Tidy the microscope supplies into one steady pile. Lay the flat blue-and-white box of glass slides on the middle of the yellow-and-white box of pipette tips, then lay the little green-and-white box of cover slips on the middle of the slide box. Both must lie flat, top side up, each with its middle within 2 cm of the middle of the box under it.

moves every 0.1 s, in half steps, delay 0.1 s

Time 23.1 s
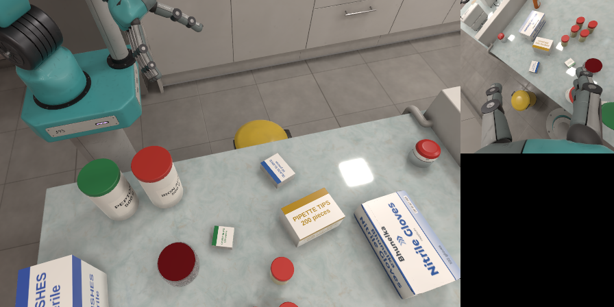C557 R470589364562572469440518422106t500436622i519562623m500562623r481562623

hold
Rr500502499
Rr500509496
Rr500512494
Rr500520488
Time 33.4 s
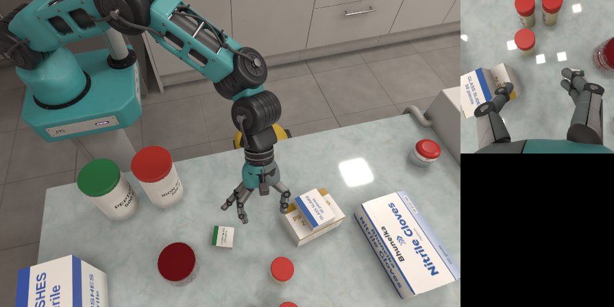C557 R510660315506584445401500490073t500455622i519542623m500543624r481585610

R415554488500526500500r500501499
R427558492500522502500
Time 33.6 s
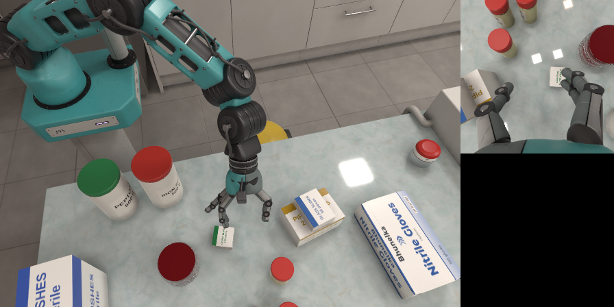C557 R500664313500584446400501500073t500455622i519542623m500543624r481585609

R448554493500514502500
R466544496500508500500
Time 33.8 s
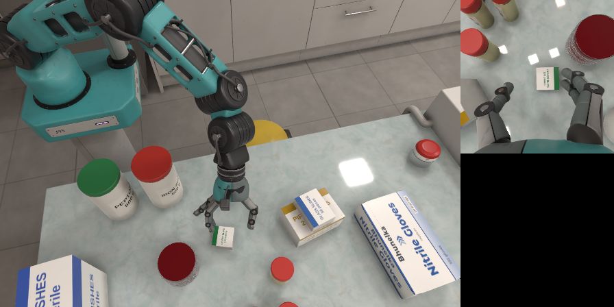C557 R490672312495584446400500510073t500455622i519542623m500543624r481585610

R480532497r500502498
R490522498
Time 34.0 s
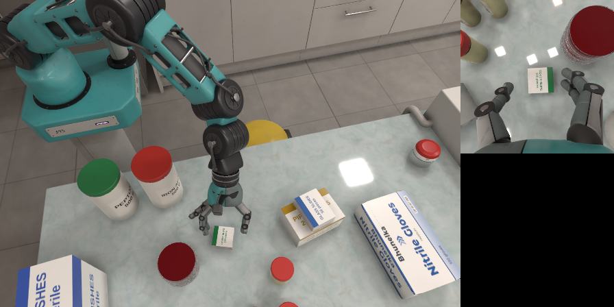C557 R488675312494584446401500511073t500455622i519542623m500543624r481585610

R494512500
R496508500
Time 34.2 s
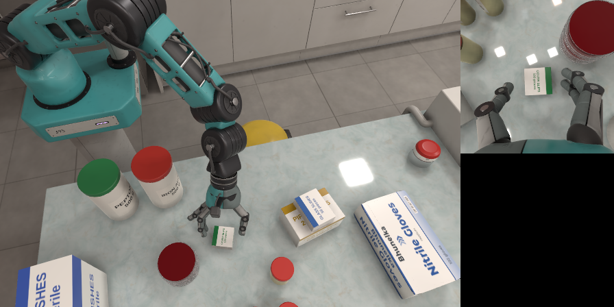C557 R486678311494584446401500512073t500455622i519542623m500543624r481585610

hold
hold
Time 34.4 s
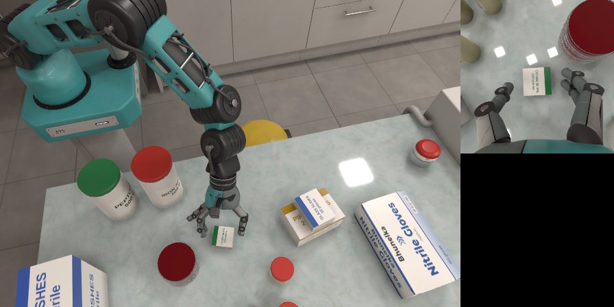C557 R486679311494584446401500512073t500455622i519542623m500543624r481585610

hold
R498512496t500504500i500496500m500498499r500501499
R496524494t500505500i500495500m500496499
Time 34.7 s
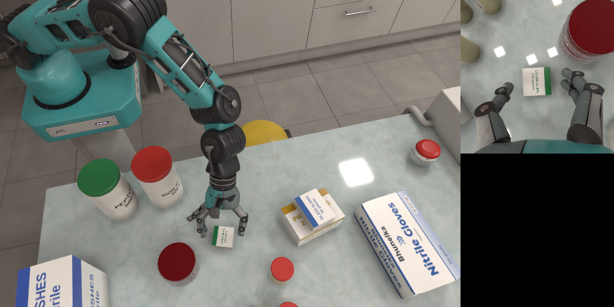C557 R486679311494584446401500512073t500455622i519542623m500543624r481585610

R496530494t500505500i500495500m500496500
R500524496500498500500i500495500m500495500r500502498
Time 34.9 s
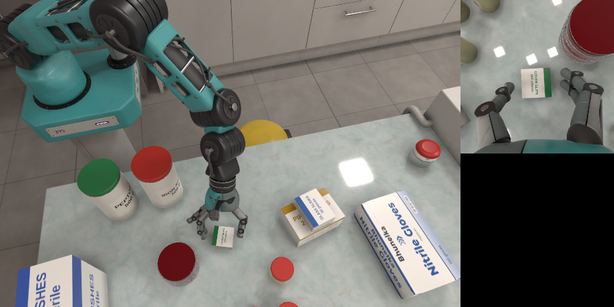C557 R486681311494584446401500512069t500457622i519540623m500541623r481584610

R500520496t500503500i500495500m500494500
R500514496i500495500m500495500
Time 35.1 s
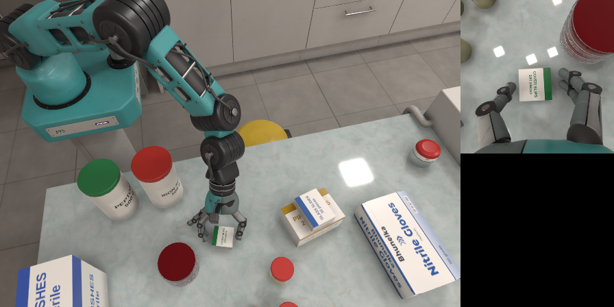C557 R485684310494584446401500511064t500460622i519537623m500539623r481584610

R500508496t500503500i500495500m500495500
Rt500503500i500495500m500495500
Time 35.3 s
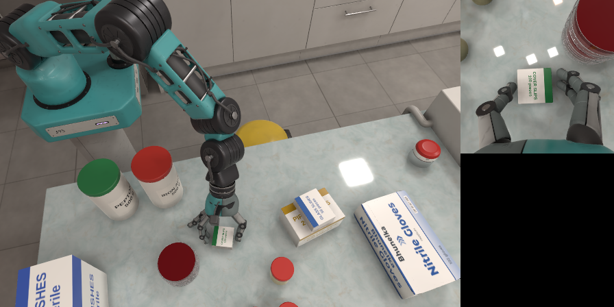C557 R485686310494584446401500511060t500461622i519534623m500535623r481584610

Rt500503500i500495500m500495500
Rt500505500i500495500m500495500
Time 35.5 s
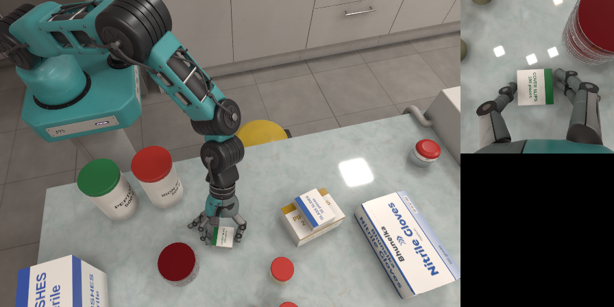C557 R485686309494584446401500511056t500462622i519532623m500533623r481584610

Rt500505500i500495500m500495500
Rt500505500i500495500m500495500
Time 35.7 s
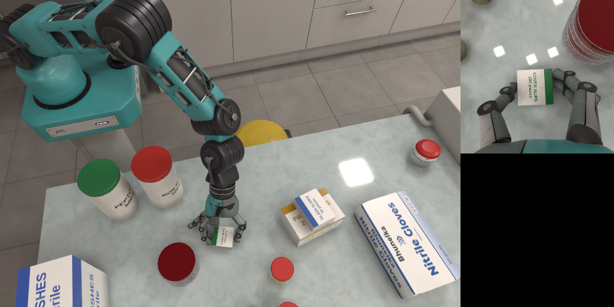C557 R485686309494584446401500511053t500463622i519530623m500531623r481584610

Rt500500501i500499500m500495500
Rt500502500i500499500m500499500
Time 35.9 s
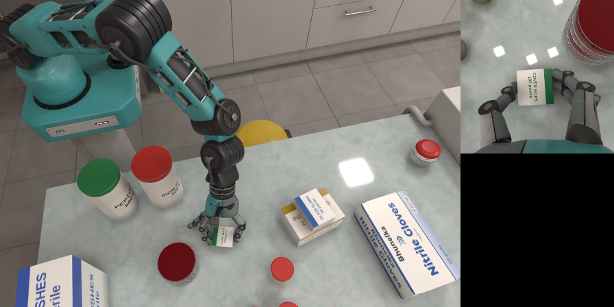C557 R485686309494584446401500511048t500465622i519528623m500528623r481584610

Rt500506499i500496499m500497499r500501499
Rt500511499i500493499m500495499r500498502
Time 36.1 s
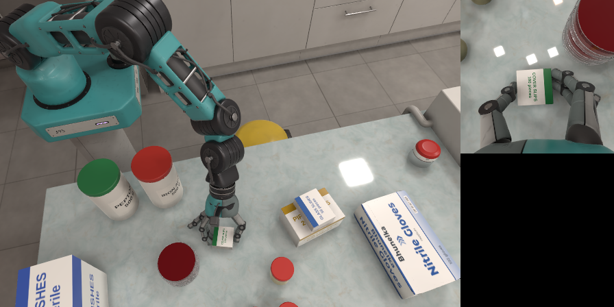C557 R485686309494584446401500511048t500465622i519527623m500527623r481584610

Rt500512498i500492498m500493498r500495504
Rt500512498i500491498m500492498r500494505
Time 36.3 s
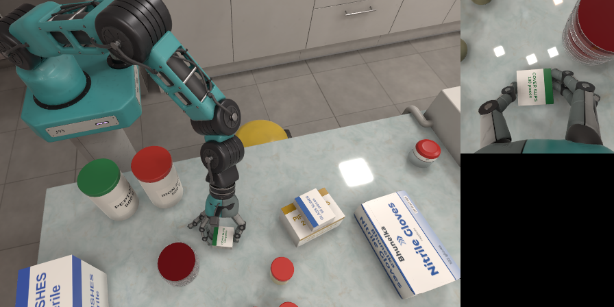C557 R485686309494584446401500511046t500466622i519527623m500527623r481583611

R500498502m500491498r500494504
R504482502m500491499r500495503
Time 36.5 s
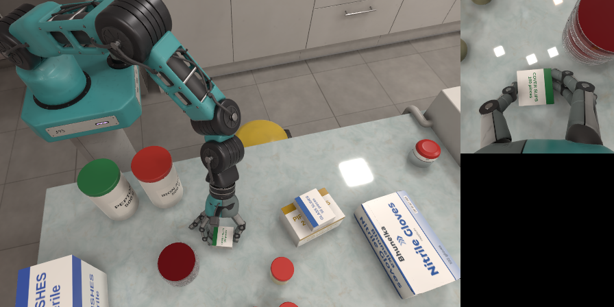C557 R485686309494584446401500511045t500467622i519527623m500527623r481581613

R512460501r500496503
R528440505500492500500r500494503
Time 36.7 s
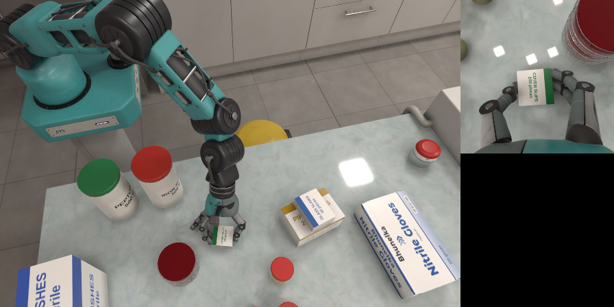C557 R486685310494584446401500511045t500467622i519526623m500527623r481576616

R546430508500484500500
R567430511500476500500r500497502
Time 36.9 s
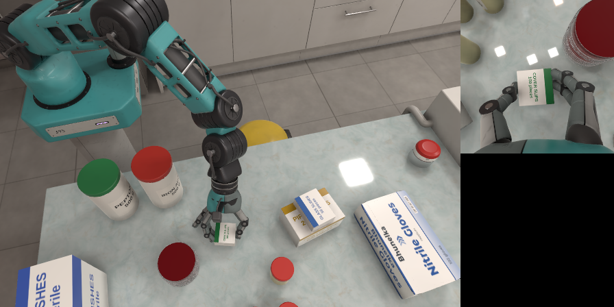C557 R488679310495584446400500509045t500467622i519526623m500527623r481575618

R579436514500470500500r500496502
R589444516500466500500
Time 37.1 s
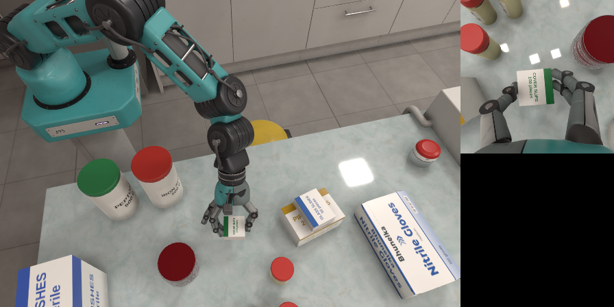C557 R495671311500584446400500501045t500467622i519526623m500527623r481571619

R595452515500464500500r500498501
R597460515500466500500r500498501
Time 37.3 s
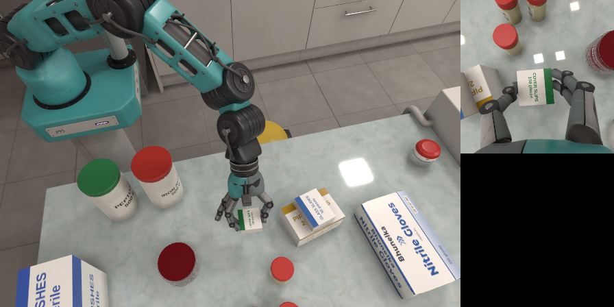C557 R502666313505584446400500492045t500467622i519526623m500527623r481570620

R599466517500466500500
R597476517500470498500
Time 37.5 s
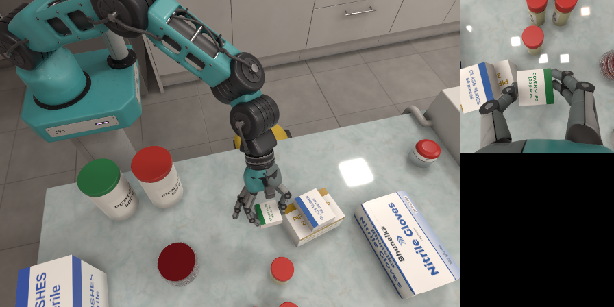C557 R515660315513584447403500476045t500467622i519526623m500527623r481569621

R589484514500476498500
R575494512500484500500
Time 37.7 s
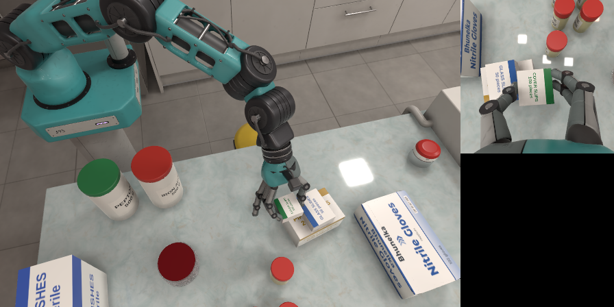C557 R523658316517584449405500467045t500467622i519526623m500527623r481568621

R559502511500490500500
R538506506
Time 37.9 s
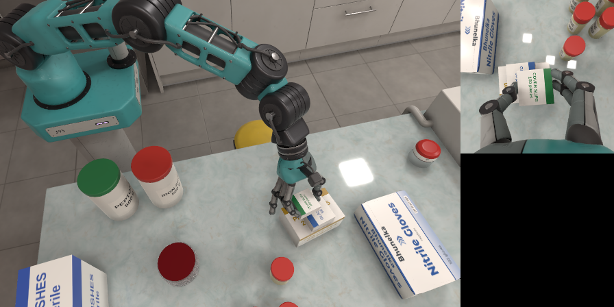C557 R533657318522584451409500459045t500467622i519526623m500527623r481567621

R522508503
R510506502
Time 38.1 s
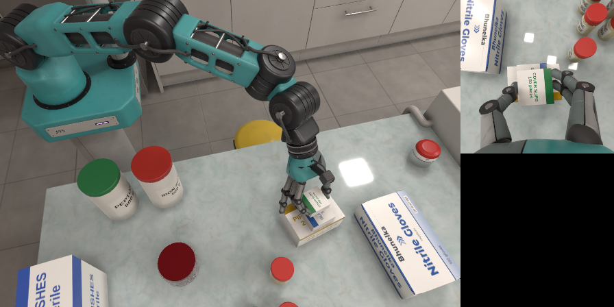C557 R538657319523584451409500458045t500467622i519526623m500527623r481567621

hold
hold
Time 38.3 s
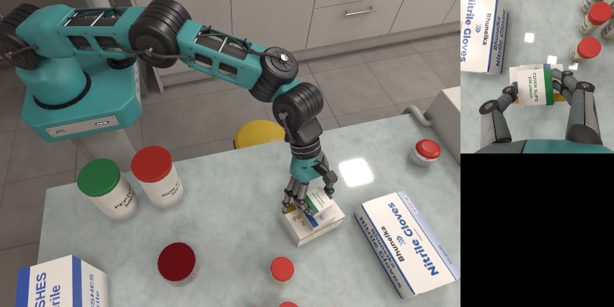C557 R539658319523584451409500458045t500467622i519526623m500527623r481567621

R500500500
hold
R500508498
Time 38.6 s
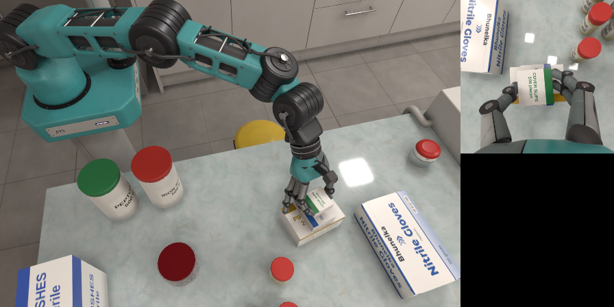C557 R539658319523584451409500458045t500467622i519526623m500527623r481567621

R500518498500502500500
R500520498
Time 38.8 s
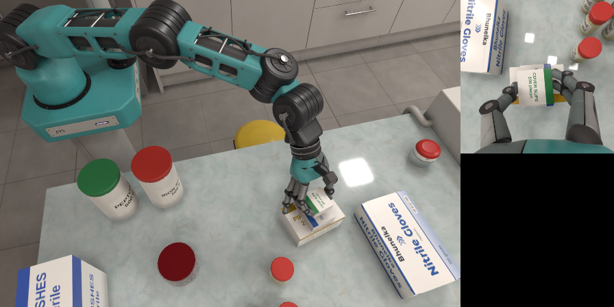C557 R539659319523584451409500458045t500467622i519526623m500527623r481567621

R500516500
R500512500
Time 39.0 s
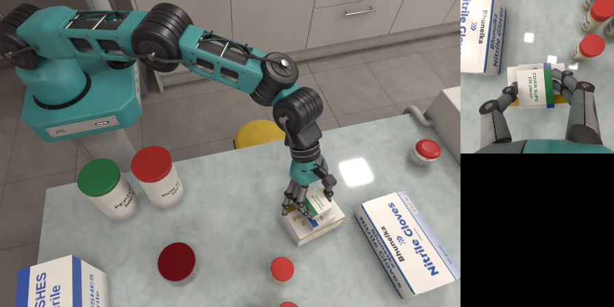C557 R539661319523584451409500458045t500467622i519526623m500527623r481567621

R500510500
hold
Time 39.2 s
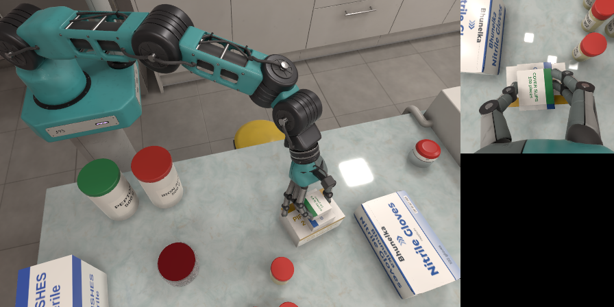C557 R539663319523584451409500458045t500467622i519526623m500527623r481567621

R500502500
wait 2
R500500500t500505499i500496499m500495499
Rt500499500i500499500m500499500
Ri500501500m500501500
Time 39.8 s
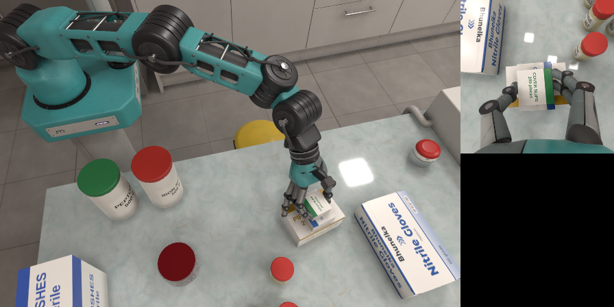C557 R539663319523584451409500458047t500466621i519527623m500527623r481567621

Rm500501500
Rt500499500i500501500m500501500
R500496500i500501500m500501500
R500484500t500495500i500506500m500506500r500501499
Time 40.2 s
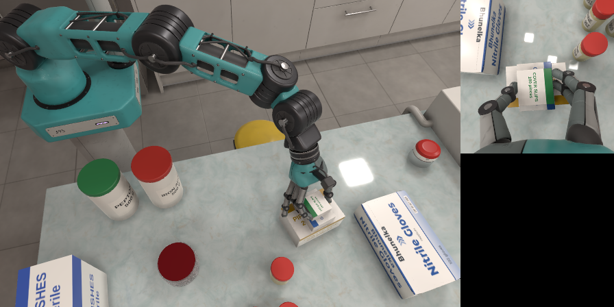C557 R539663319523584451409500458048t500465622i519528623m500529623r481567621

R498466504t500491500i500511500m500510500r500510494
R497446512t500489500i500513500m500513500r500514492
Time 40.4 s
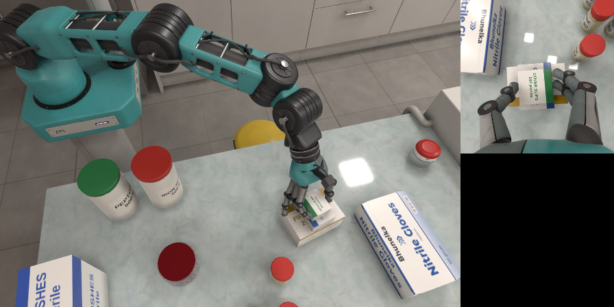C557 R539661319523584451409500458053t500463622i519531623m500531623r481567621

R491432520t500489500i500513500m500513500r500511493
R486426533t500488500i500512500m500512500r500510492
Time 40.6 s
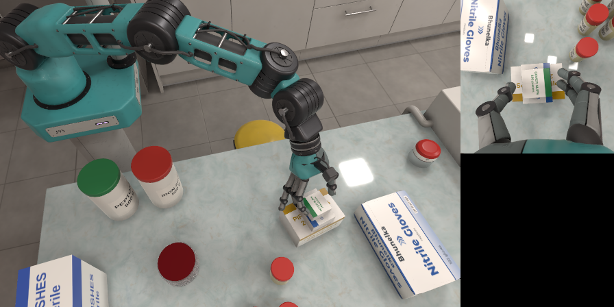C557 R539654321523584451409500458067t500457622i519539623m500539624r481577616

R480426543t500489500i500511500m500511500r500507494
R478436549t500493500r500506495
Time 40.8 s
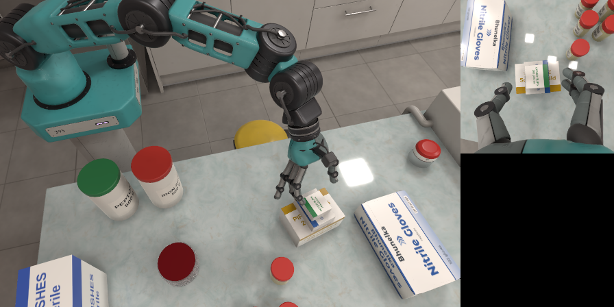C557 R537647324523584451409500458080t500451622i519546623m500546624r481581612

R478450547t500497500
R482464539
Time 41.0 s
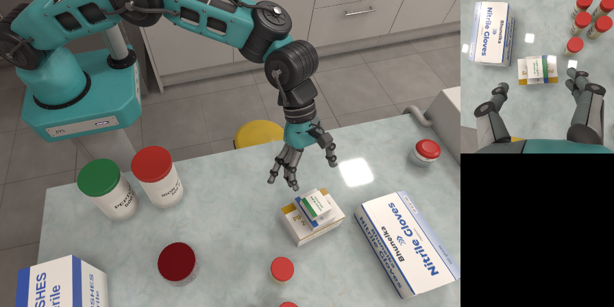C557 R534640330523584451409500458089t500447622i519550623m500551624r481585609

R487474531r500501499
R493486516
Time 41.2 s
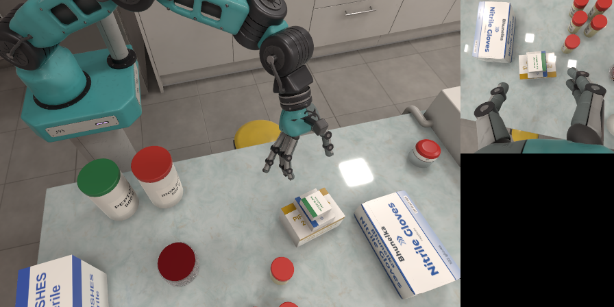C557 R533637334523584451409500458089t500447622i519551623m500551624r481585609

hold
hold
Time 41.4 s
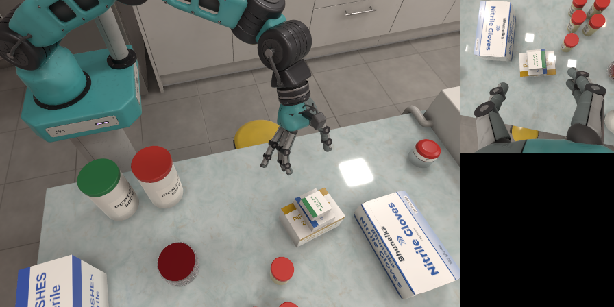C557 R532635335523584451409500458089t500447622i519551623m500551624r481586608

hold
hold
